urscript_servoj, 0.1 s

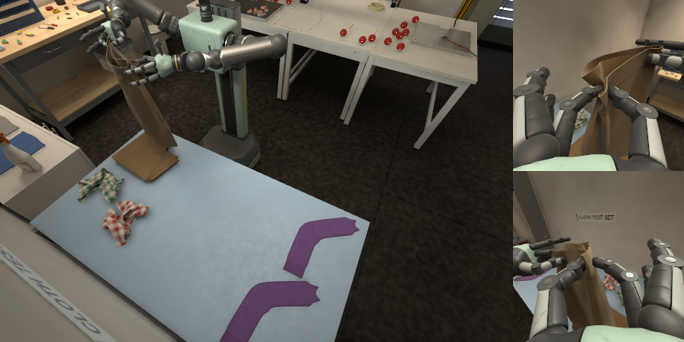R joints 145 39 -120 111 -13 -21 -137, 655 -11 1364, 82 58 0, 58 -82 1, 2, tips 0 -22 144, 23 78 145, 0 -3 143, -23 78 145. L joints 138 57 -127 103 5 11 -156, 678 136 1324, 64 -77 0, -77 -64 -1, 1, tips 0 21 144, 23 -78 145, 0 2 145, -23 -77 146. Torso joints 648. Base. Camera 1204 968 1824, -52 -30 -80, -49 87 0
servoj([2.5270, 0.6825, -2.0926, 1.9455, -0.2222, -0.3684, -2.3832]) # right
rq_move(252) # right
set_thumb([0.000, -0.022, 0.144]) # right
set_index([0.023, 0.078, 0.145]) # right
set_middle([0.000, -0.003, 0.143]) # right
set_ring([-0.023, 0.078, 0.145]) # right
servoj([2.4030, 0.9964, -2.2135, 1.7962, 0.0913, 0.1976, -2.7164]) # left
rq_move(253) # left
set_thumb([0.000, 0.021, 0.144]) # left
set_index([0.023, -0.078, 0.145]) # left
set_middle([0.000, 0.002, 0.145]) # left
set_ring([-0.023, -0.077, 0.146]) # left
set_torso([0.648])
set_base([0.000, 0.000, 0.0000])

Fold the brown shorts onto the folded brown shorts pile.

servoj([2.4992, 0.6590, -2.0919, 1.9437, -0.2051, -0.4009, -2.3895]) # right
rq_move(255) # right
set_thumb([0.000, -0.008, 0.139]) # right
set_middle([0.000, -0.020, 0.132]) # right
servoj([2.3783, 1.0089, -2.2213, 1.7842, 0.1087, 0.2100, -2.7394]) # left
rq_move(255) # left
set_thumb([0.000, 0.006, 0.139]) # left
set_index([0.023, -0.078, 0.146]) # left
set_middle([0.000, 0.023, 0.132]) # left
set_ring([-0.023, -0.078, 0.145]) # left
